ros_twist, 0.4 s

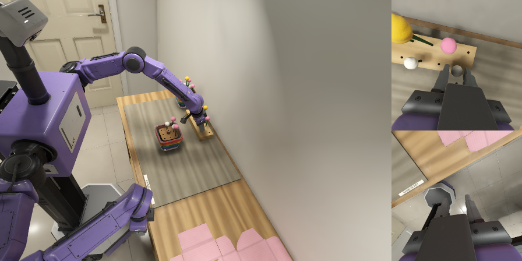R 408 -344 191, 0 0 -100, 2 -100 0, 40. L 678 230 91, 29 11 -95, 34 -94 0, 36. Base. Camera 485 -606 989, 13 66 -74, 99 -7 12

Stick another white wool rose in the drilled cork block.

right_twist: {linear: {x: 0.000, y: 0.000, z: 0.000}, angular: {x: 0.00, y: 0.00, z: 0.00}}
right_gripper: {position: 0.040}
left_twist: {linear: {x: 0.000, y: 0.000, z: 0.000}, angular: {x: 0.00, y: 0.00, z: 0.00}}
left_gripper: {position: 0.024}
cmd_vel: {linear: {x: 0.000, y: 0.000}, angular: {z: 0.000}}
